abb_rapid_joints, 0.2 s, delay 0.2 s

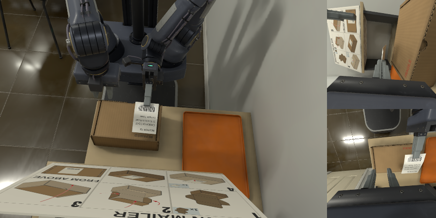R joints -52 35 -36 64 1 94 20, 473 -50 223, 0 0 -100, 1 100 0, 30. L joints -31 20 8 142 44 -70 55, 449 78 146, 99 -2 -14, -14 0 -99, 0. Torso joints 362. Base. Camera 896 110 890, -50 3 -87, -5 100 6
T_ROB_R: MoveAbsJ [-51.6,34.7,-35.7,63.8,0.6,94.1,20.2], vmax, fine, tool0;
T_ROB_R: g_MoveTo 30.5;
T_ROB_L: MoveAbsJ [-31.5,20.3,8.1,141.7,43.8,-70.3,55.0], vmax, fine, tool0;
T_ROB_L: g_MoveTo 0.2;
Set_torso [361.8];
Set_base [0.0,0.0,0.0];

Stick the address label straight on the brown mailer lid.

T_ROB_R: MoveAbsJ [-51.6,34.6,-35.7,64.0,0.6,93.9,20.3], vmax, fine, tool0;
T_ROB_L: MoveAbsJ [-42.1,34.1,10.9,133.7,54.3,-79.3,55.8], vmax, fine, tool0;
T_ROB_L: g_MoveTo 0.0;
Set_base [0.0,-0.1,0.0];
